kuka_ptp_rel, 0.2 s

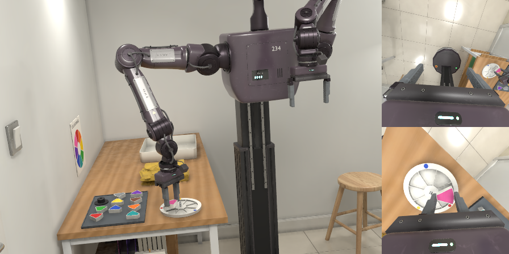R joints -23 100 -40 117 -27 -15 -113, 208 -425 51, 0 0 -100, 63 -77 0, 43. L joints 159 11 -136 123 -31 44 -163, 372 55 402, 0 0 -100, 0 -100 0, 110. Torso joints 832. Base. Camera 1740 -552 678, -96 14 -22, 16 98 -8

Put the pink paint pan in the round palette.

R: PTP_REL {A1 -0.19, A2 -2.12, A3 0.71, A4 -1.51, A5 -0.87, A6 -0.46, A7 -1.17}
R: GRIP(41.4)
